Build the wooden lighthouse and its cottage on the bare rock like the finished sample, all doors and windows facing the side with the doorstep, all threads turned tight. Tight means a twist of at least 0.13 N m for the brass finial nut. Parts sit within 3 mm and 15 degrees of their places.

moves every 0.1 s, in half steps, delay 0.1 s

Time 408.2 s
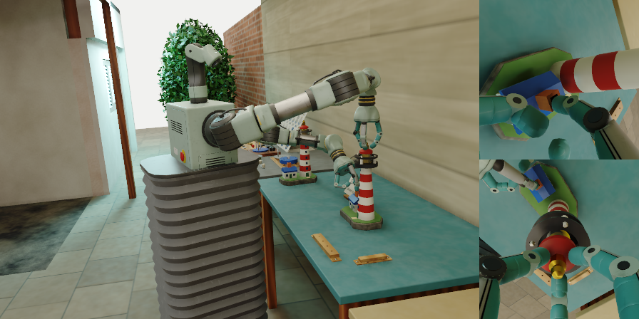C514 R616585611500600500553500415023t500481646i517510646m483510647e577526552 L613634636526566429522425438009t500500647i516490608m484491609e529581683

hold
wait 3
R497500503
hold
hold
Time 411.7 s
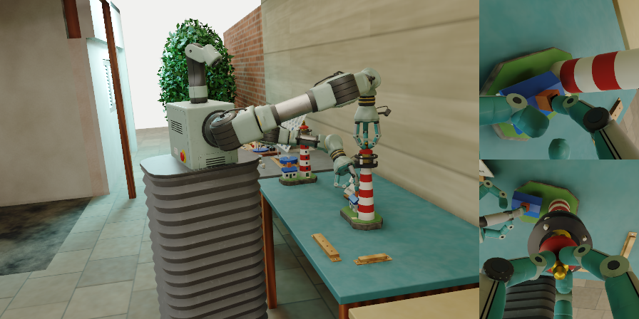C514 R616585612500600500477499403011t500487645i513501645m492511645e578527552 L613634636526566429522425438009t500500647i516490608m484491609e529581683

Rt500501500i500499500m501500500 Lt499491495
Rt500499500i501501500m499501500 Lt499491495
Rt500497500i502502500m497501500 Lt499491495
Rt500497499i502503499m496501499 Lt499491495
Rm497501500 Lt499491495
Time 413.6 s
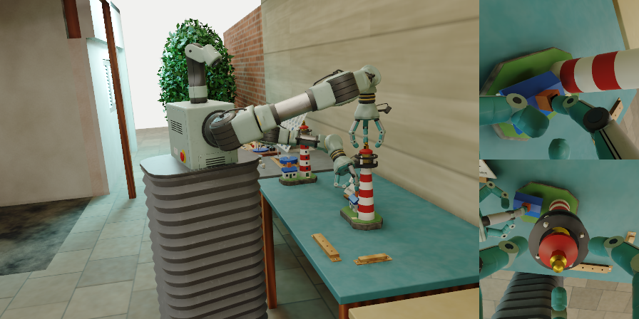C514 R616582611500600501476501403085t500449647i543525647m457525647e577526552 L613634636526566429522425438009t500500647i516490608m484491609e529581683

hold
hold
R498522501
R498548501 Lt499491494
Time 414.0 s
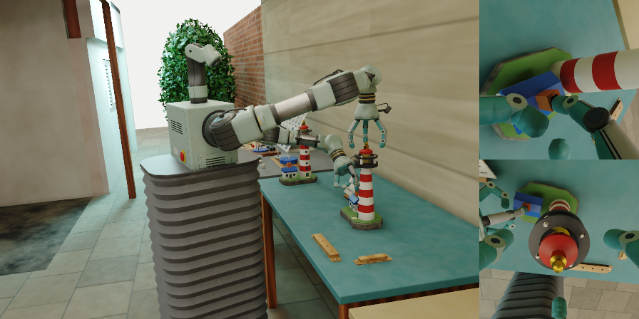C514 R616584611500600501477501403101t500441647i551529647m449530647e577527552 L613634636526566429522425438009t500500647i516490608m484491609e529581683

R497570499 Lt499491494
R500572500 Lt499491494
R500568500 Lt499491495
R498560501 Lt499491495
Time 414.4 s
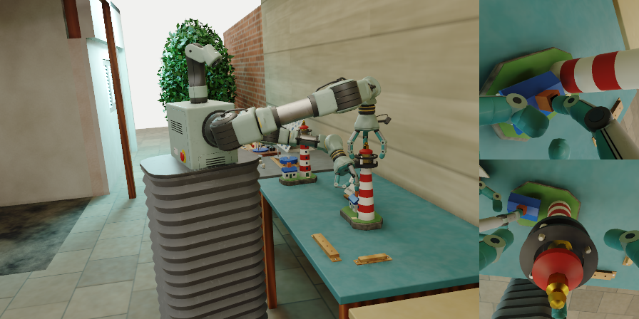C514 R616595611500600500477500403102t500441647i551529647m449530647e579534551 L613634635526566429522425438009t500500646i516490608m484491609e529581683

R498540501 Lt499491495
Lt499491495
Lt499490495
Lt499490495
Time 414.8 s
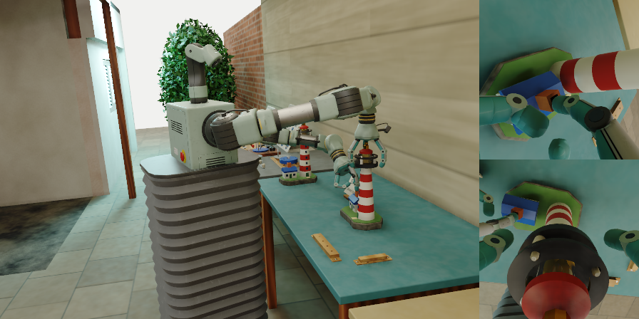C514 R616601611500600501477501403101t500441647i551529647m449530647e580537550 L613634636526566429522425438009t500500647i516490608m484491609e529581683

Lt499490495
Rt500506500i497498500m503498500 Lt499490495
Rt500507500i496498500m504498500 Lt499490495
Rm504498500 Lt499490495
Rt500502500i496498500m504497500 Lt499490494
Ri496498500m504497500 Lt499490494
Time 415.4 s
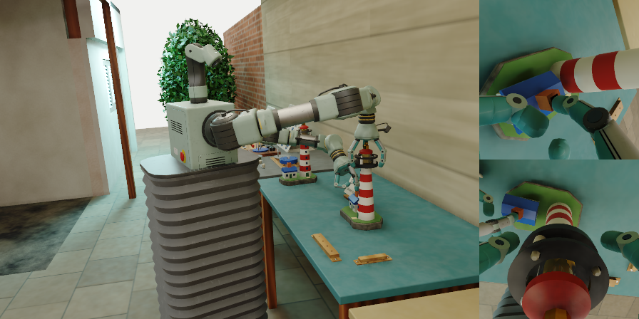C514 R616601611500600501477501403090t500447647i546527647m454527647e580537550 L613634636526566429522425438009t500500647i516490608m484491609e529581683

Ri496498500m504497500 Lt499490494
Rt500501500i496498500m504498500 Lt499490494
Rt500503500i496497500m504498500 Lt499490494
Rt500504500i496497500m504498500 Lt499490494
Rt500504500i496497500m504498500 Lt499490494
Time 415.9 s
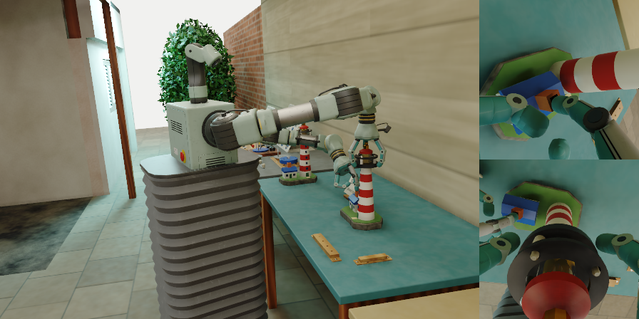C514 R616601611500600501477501403082t500450647i542524647m458524647e580537550 L613634635526566429522425438009t500500647i516490608m484491609e529581683

Rt500505500i500500499m500500499
Rt500501500i499500500m501500500 Lt499491495
Rt500506499i491495499m509495499 Lt499491495
Rt500512498i483490497m517490497 Lt499491495
Rt500516497i478487495m522487495 Lt499491495
Lt499491495
Lt499491495
Ri479489495 Lt499491495
Lt499491495
Lt499491495
Lt499491495
R498498501498496501500 Lt499491495
R498498501498492501500 Lt499491495
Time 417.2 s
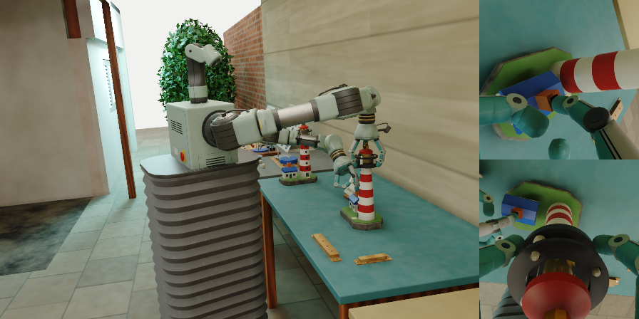C514 R616601611500600500477500403077t500453647i540523647m459523646e580537550 L613634636526566429522425438009t500500647i516490608m484491609e529581683

R498498501500490500500 Lt499491495
R498498501500488500500 Lt499491495
R498498501500488500500m522490495 Lt499491495
R498498501500486500500 Lt499491495
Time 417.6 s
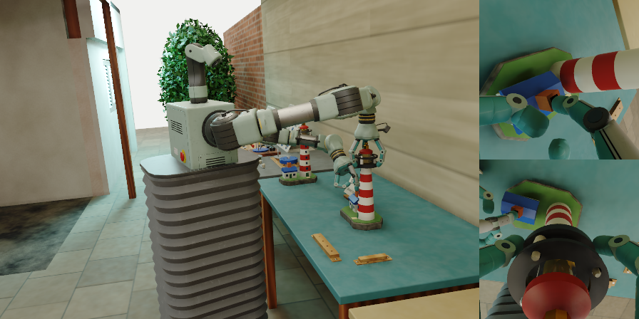C514 R616601611500600500483500401077t500453647i539524647m459522646e580537551 L613634636526566429522425438009t500500647i516490608m484491609e529581683

R498498501500486500500 Lt499491495
R498498501500486500500 Lt499491495
Lt499491495
Ri481486495m523492495 Lt499491495
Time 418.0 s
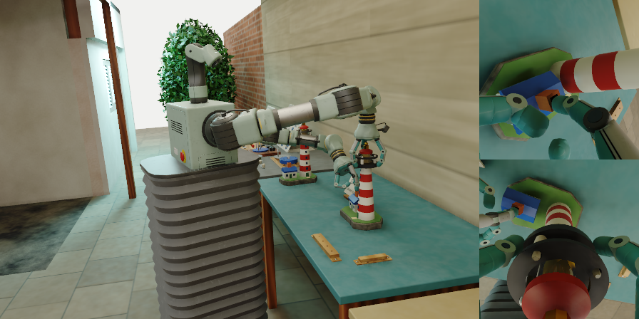C514 R616601611500600500490500401077t500453647i539524647m458522646e580536551 L613634636526566429522425438009t500500647i516490608m484491609e529581683

Lt499491495
Lt499491495
Lt499491495
Lt499491495
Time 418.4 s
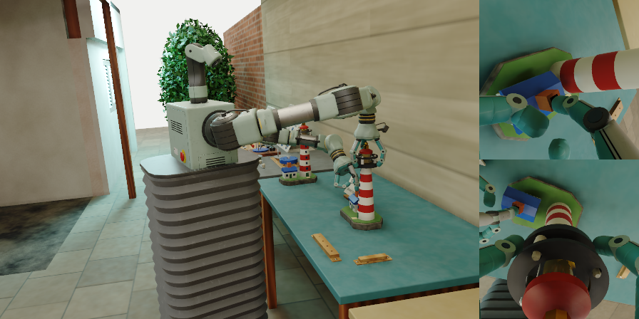C514 R616601611500600500490500400077t500453647i539524647m459523646e580536551 L613634636526566429522425438009t500500647i516490608m484491609e529581683

Lt499491495
Rm524492495 Lt499491495
Lt499491495
Rt500511498i485490497m518493497 Lt499491494
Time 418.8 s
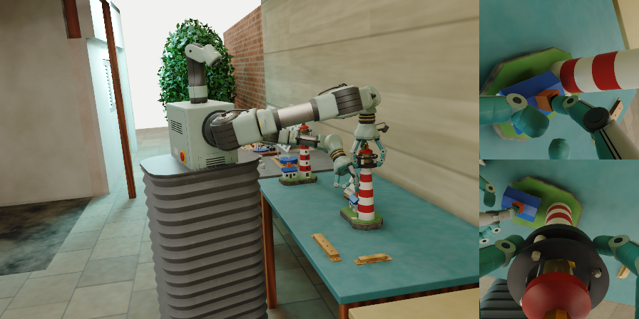C514 R616601611500600500490500400077t500453647i540523647m459523646e580536551 L613634636526566429522425438009t500500647i516490608m484491609e529581683

Rt500504499i495497499m506498499 Lt499491494
Rt500499500i500501500m499500500 Lt499491495
Rt500498500i502501500m498501500 Lt499490495
Rt500497500i503501500m497502500 Lt499490495
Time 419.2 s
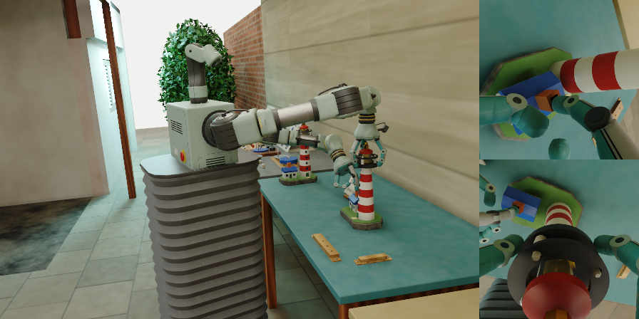C514 R616601611500600500491500400081t500451646i541525647m457524647e580536551 L613634636526566429522425438009t500500647i516490608m484491609e529581683

Rt500496500i503501500m497502500 Lt499490495
R497498499t500491500i509505500m492505500 Lt499490494
Rt500493500i508504500m494504500 Lt499490494
Lt499490494
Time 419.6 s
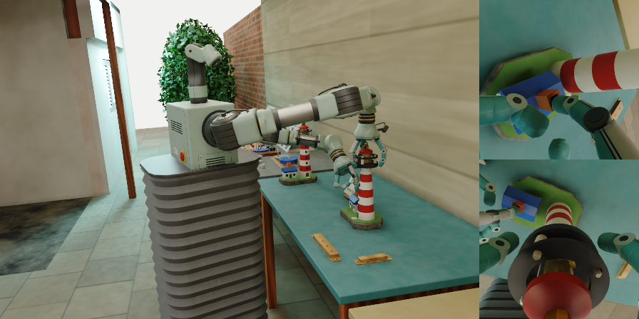C514 R616601611500600500491500400096t500443646i548528647m451528647e580536551 L613634636526566429522425438009t500500647i516490608m484491609e529581683

Ri502501500 Lt499490494
R498494501 Lt499490494
R499474503 Lt499490495
R499450503 Lt499490495
R498434501 Lt499490495
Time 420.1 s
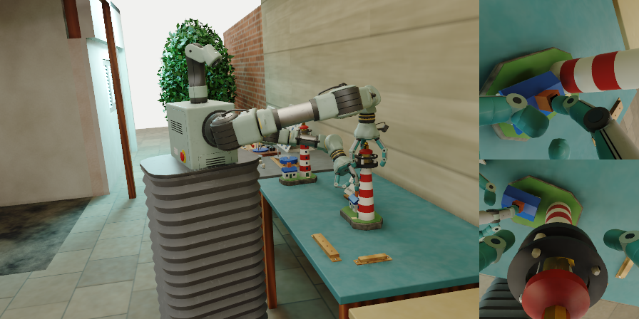C514 R616598611500600500491500400099t500442646i550529647m450528647e579534551 L613634635526566429522425438009t500500647i516490608m484491609e529581683

R498428501 Lt499490494
R497430499 Lt499490494
R498434501 Lt499490494
R498454501 Lt499490494
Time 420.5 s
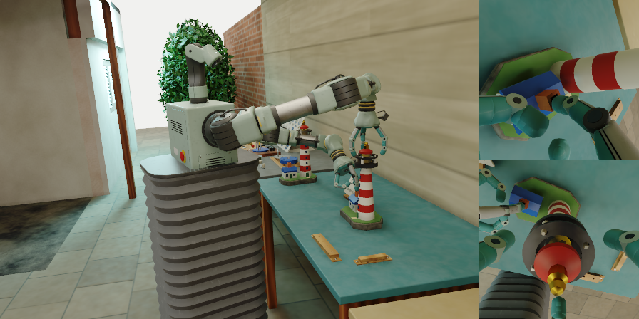C514 R616586611500600500491500400099t500442646i550529647m450528647e577527551 L613634636526566429522425438009t500500647i516490608m484491609e529581683

Lt499491494
Lt499491494
R498498501 Lt499491495
Lt499490495
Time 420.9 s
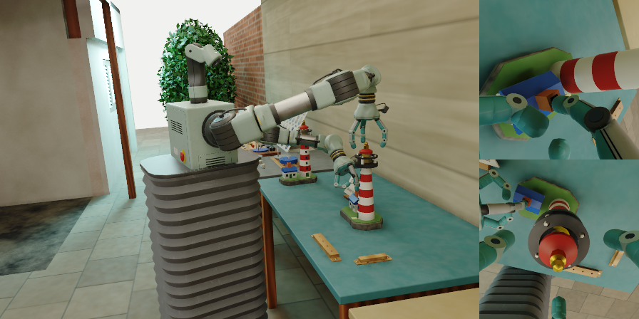C514 R616582611500600500491500400099t500442646i550529647m450528647e577526552 L613634636526566429522425438009t500500647i516490608m484491609e529581683

Rt500505500i497498500m504498500 Lt499490495
Rt500513500i490494500m511494500 Lt499490495
Ri490494500 Lt499490494
Ri490494500m511494500 Lt499490494
Rt500509500i490494500m511494500 Lt499490494
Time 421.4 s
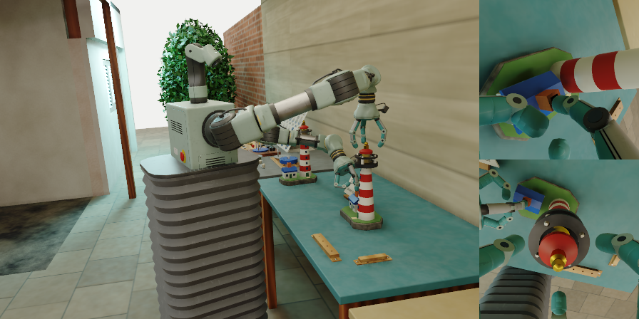C514 R616582611500600500491500400074t500455646i539523647m462522647e577525552 L613634636526566429522425438009t500500647i516490608m484491609e529581683

Rt500511500i490494500m510494500 Lt499490494
Rt500511500i489494500m510494500 Lt499490494
Rt500512500i489494500m511494500 Lt499490494
Rt500512500i489494500m511494500 Lt499490494
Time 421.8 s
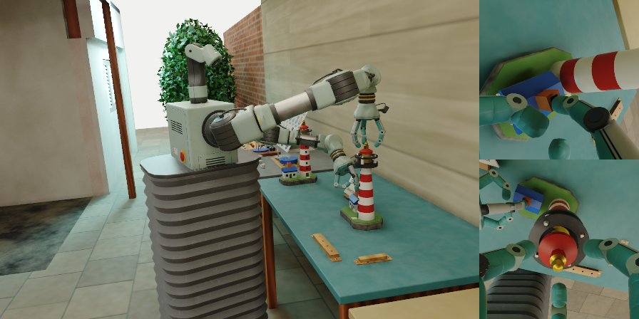C514 R616582611500600500491500400045t500470647i527516647m474515647e577525552 L613634635526566429522425438009t500500647i516490608m484491609e529581683

Rt500512500i489494500m510494500 Lt499490495
Rt500502500i496498499m504498499 Lt499490495
Rt500507498i490494496m510494496 Lt499490495
Rt500502499i497498499m502499499 Lt499490494
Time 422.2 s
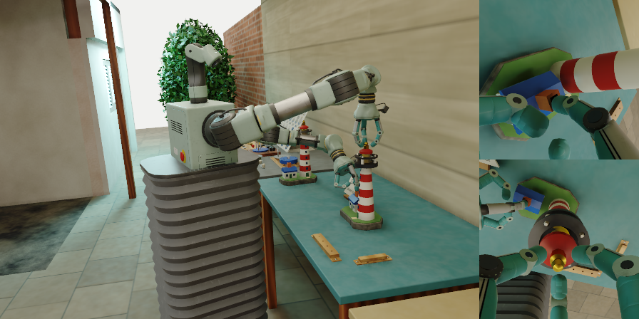C514 R616582611500600500491500400024t500478646i517510645m484509645e577526552 L613634636526566429522425438009t500500647i516490608m484491609e529581683

Rt500508498i492495497m508495497 Lt499490494
Rt500500501i501501502m498501502 Lt499490494
Rt500502499i497498499m503498499 Lt499490494
Rt500497501i503502502m497502502 Lt499490494
Rt500499501 Lt499491494
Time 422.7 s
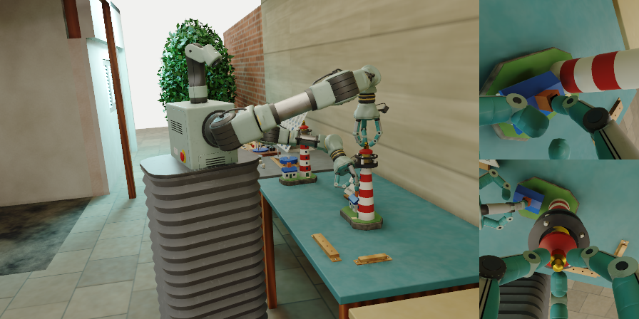C514 R616582611500600500491500400023t500480646i517510646m483510647e577526552 L613634635526566429522425438009t500500647i516490608m484491609e529581683

Rm497502502 Lt499491494
Lt499491495
Lt499490495
Lt499490495
Lt499490495
R499504503 Lt499490494
R499508503 Lt499490494
R499512503 Lt499490494
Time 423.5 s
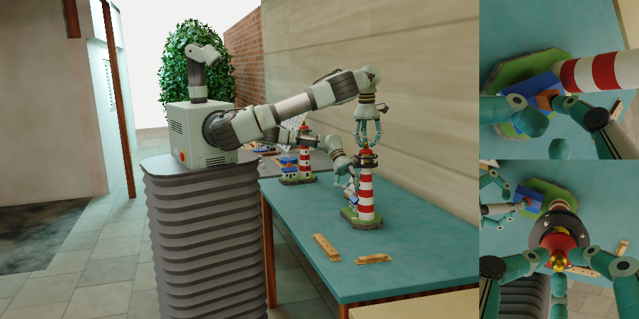C514 R616583611500600500491500400023t500480646i517510646m483510647e577526552 L613634636526566429522425438009t500500647i516490608m484491609e529581683

R501512502 Lt499490494
Lt499490494
Lt499490494
Lt499490494
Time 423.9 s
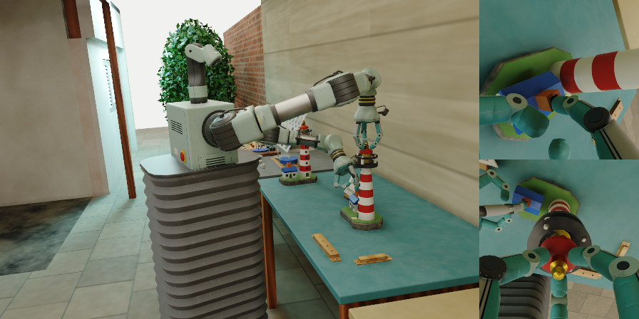C514 R616585611500600500491500400023t500480646i517510646m483510647e577527552 L613634636526566429522425438009t500500647i516490608m484491609e529581683

Lt499490495
Lt499490495
Rt500505500i496498500m505497500 Lt499490495
Lt499490494
Rt500505500i496498500 Lt499490494
Rt500505500i496497500m501500499 Lt499490494
Rt500500499i496497500 Lt499491494
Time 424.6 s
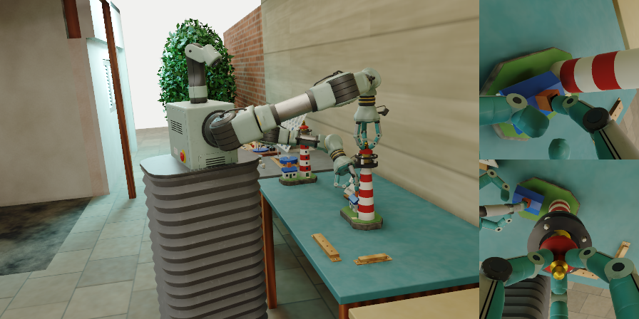C514 R616585612500600500491500400015t500485647i512507647m485509647e577527552 L613634636526566429522425438009t500500647i516490608m484491609e529581683

Rt500501500i499499500m503498499 Lt499491494
Rt500510495i489494493m514492493 Lt499491494
Rt500517491i482489487m522487487 Lt499490495
R498498501500504500500i481489487 Lt499490495
R498498501500518500500 Lt499490495
R498498501500536500500 Lt499490494
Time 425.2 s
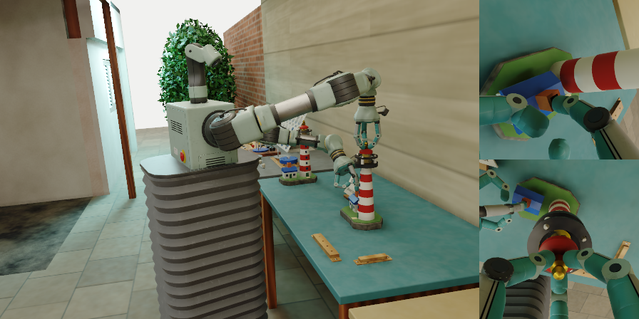C514 R616585611500600500485500401011t500486646i512506646m488508646e577527552 L613634636526566429522425438009t500500647i516490608m484491609e529581683

R498498501500548500500 Lt499490494
R500498500500552500500 Lt499490494
R500498500500552500500 Lt499490494
R500498500500554500500i480492488m518486488 Lt499490494
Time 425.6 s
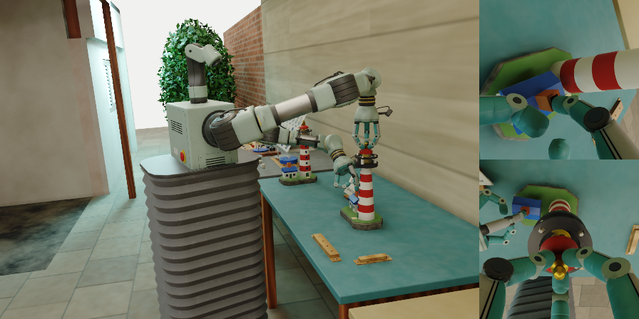C514 R616585612500600500456500410011t500487646i513504646m489510646e578528552 L613634636526566429522425438009t500500647i516490608m484491609e529581683

R498498501500554500500 Lt499490494
R498498501500552500500i479495488m516483487 Lt499490494
R498498501500552500500 Lt499490494
R498498501500548500500t500516492i477496487m516480487 Lt499490495
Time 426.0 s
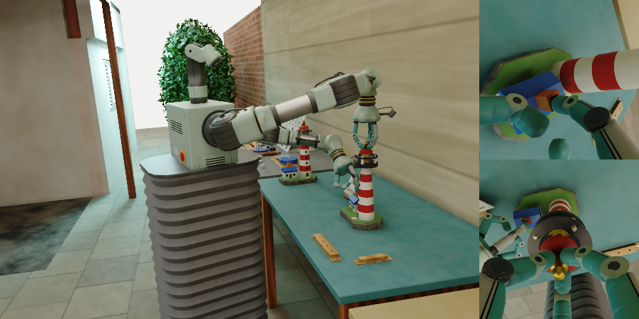C514 R616585611499600500433500426011t500487646i513503646m490510646e578528552 L613634635526566429522425438009t500500647i516490608m484491609e529581683

R498498501500534500500t500518490i474495484m518479484 Lt499490495
Rt500520489i472495482m520477482 Lt499490495
Rt500521488i471495481m521476481 Lt499490494
Rm520475481 Lt499490494
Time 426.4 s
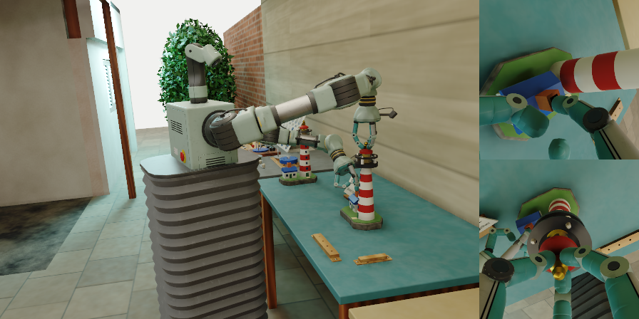C514 R616585611499600501423500437010t500487646i512503645m490510646e578529552 L613634636526566429522425438009t500500647i516490608m484491609e529581683

Ri470496481m520474480 Lt499490494
Rt500515492i478496487m516481487 Lt499490494
Rt500504498i493499497m505494497 Lt499490494
Rt500499500i501500500m500501500 Lt499491495
Rt500498500i502501500m498501500 Lt499491495
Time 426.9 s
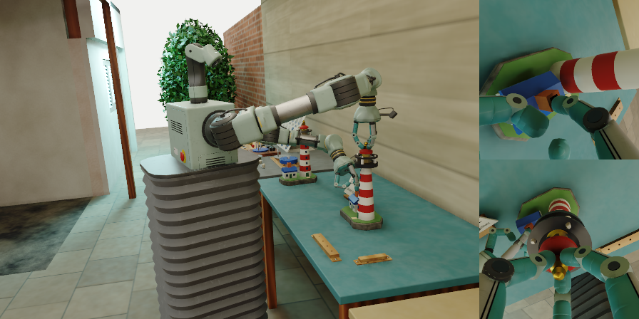C514 R616585611499600501423500437014t500486646i514503646m490512646e578529552 L613634635526566429522425438009t500500647i516490608m484491609e529581683

Rt500497500i502502500m497501500 Lt499491495
Rt500497500i502502500m496501500 Lt499491495
Ri502502500 Lt499491495
Rm498501500 Lt499491495
Rt500498500i501503500m498499500 Lt499491495
Ri500504500m498498500 Lt499491494
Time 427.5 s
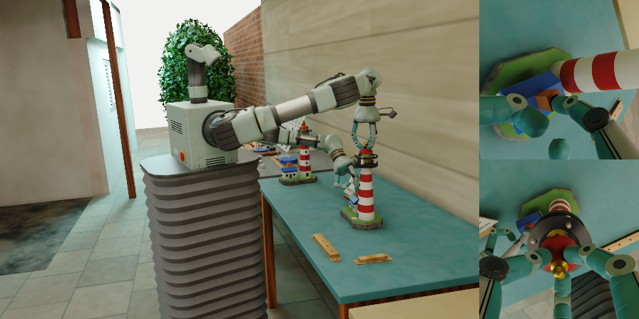C514 R616585611499600501422500437021t500482646i517505646m485513646e578529552 L613634636526566429522425438009t500500647i516490608m484491609e529581683

Rm498498500 Lt499491494
Rt500499500 Lt499491495
Ri501502500m499499500 Lt499490495
Lt499490495
Lt499490495
Lt499490494
Rt500504500i497499500m504497500 Lt499490494
Lt499490494
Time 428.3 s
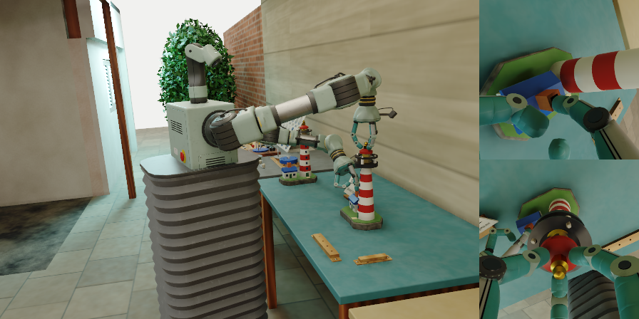C514 R616585611499600501422500437023t500480646i518510646m483510646e578529552 L613634636526566429522425438009t500500647i516490608m484491609e529581683

Rt500504500 Lt499490494
Rt500504500i497498501m504497500 Lt499490494
Rt500504501i497498501m500500499 Lt499490494
Rt500499500i497498500m500500499 Lt499490495
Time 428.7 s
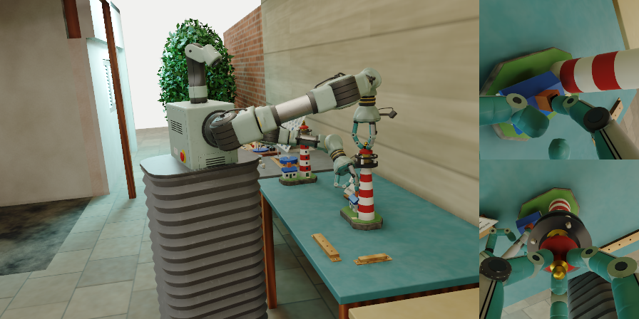C514 R616585612499600501422500437015t500485647i514508647m486508647e578529552 L613634635526566429522425438009t500500647i516490608m484491609e529581683

Rt500501499i499499499m502499499 Lt499490495
Rt500510495i489493493m514492493 Lt499490495
Rt500517492i481489488m521488488 Lt499490494
Rt500516492i480489488 Lt499490494
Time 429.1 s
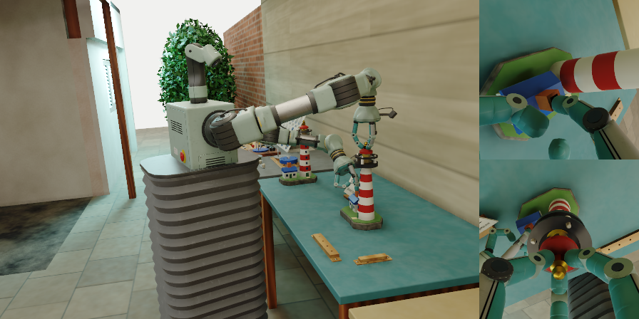C514 R616585611499600501422500437012t500487646i512507646m488508646e578529552 L613634636526566429522425438009t500500647i516490608m484491609e529581683

R498498501500504500500i481489488m519488488 Lt499490494
R498498501500520500500 Lt499490494
R499498503498536501500 Lt499490494
R499498503498548501500 Lt499491494
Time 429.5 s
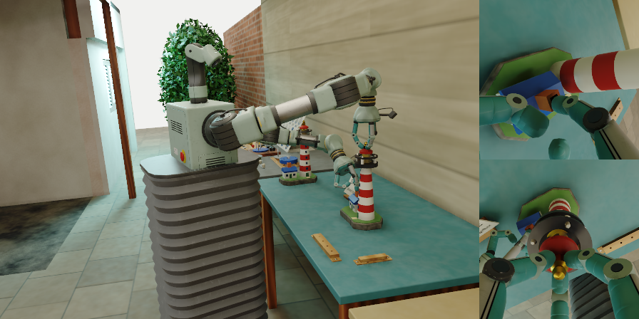C514 R616585612499600501417500445011t500487646i512507646m489508646e578529552 L613634636526566429522425438009t500500647i516490608m484491609e529581683

R498498501498552501500 Lt499491494
R500498500500554500500m517485488 Lt499491495
R500498500500552500500t500516491i479490487m517484487 Lt499490495
R500498500500552500500t500518490i476490485m519482485 Lt499490495
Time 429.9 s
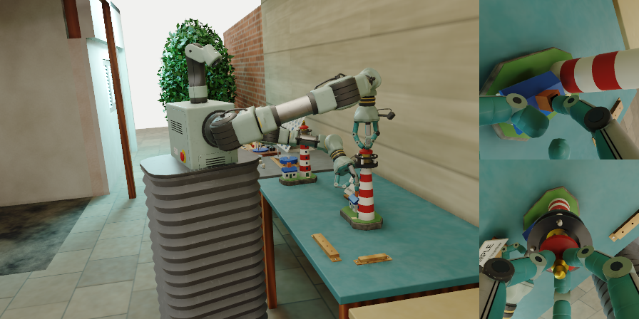C514 R616585612499600500404499473011t500487646i514505646m491510646e578530552 L613634636526566429522425438009t500501647i516490608m484491609e529581683

R499498498500552500500t500520488i473489482m521480482 Lt499490494
R499498498500554500500t500521487i471489480m522479481 Lt499490494
R499498498500550500500i471490481m521479481 Lt499490494
R498498501500534500500 Lt499490494
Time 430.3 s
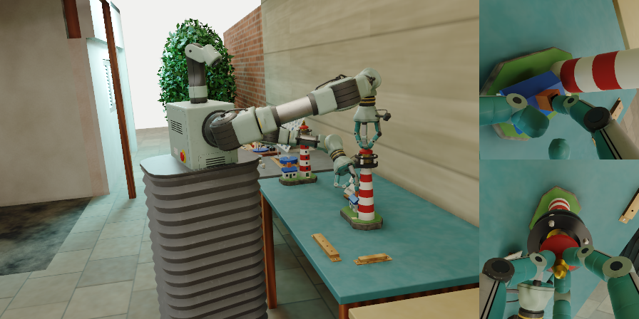C514 R616585612500600501400500504011t500487646i514505646m491509646e578531552 L613634636526566429522425438009t500501647i516490608m484491609e529581683

Lt499489494
R497498499i471491481m521478481 Lt499489494
Lt499489494
Lt499489494
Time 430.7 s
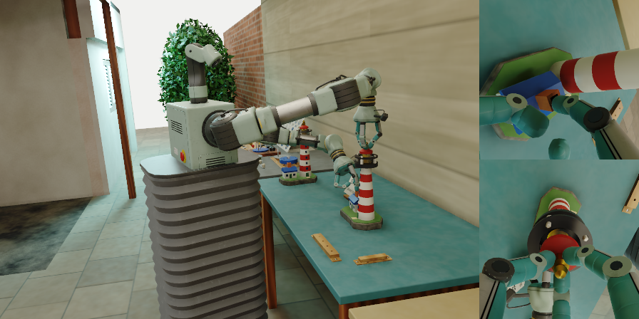C514 R616585612500600501401500511010t500487646i514505646m490507645e579531552 L613634636526566429522425438009t500500647i516490608m484491609e529581683

Rt501515492i479492488m516485488 Lt499489494
Rt500504498i493498497m506499497 Lt499489494
Rt500499500i501500500m500504500 Lt499489494
Rt500498500i502501500m499504500 Lt499489494
Rt500497500i502501500m499505500 Lt499489494
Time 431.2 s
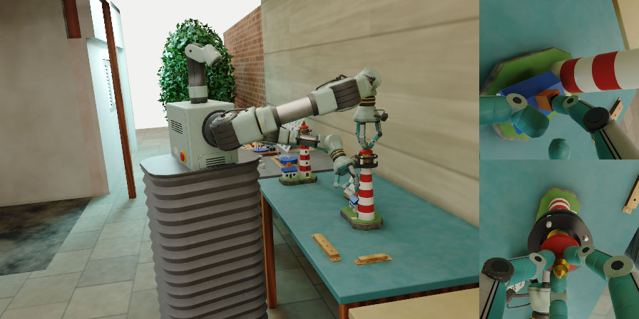C514 R616585612500600501401500511014t500486646i516505646m488507646e579531552 L613634636526566429522425438009t500500647i516490608m484491609e529581683

Rt500497500i502502500m499504500 Lt499490494
Ri501501500m499503500 Lt499490494
Lt499490494
Rt500499500i500501500m498500500 Lt499490494
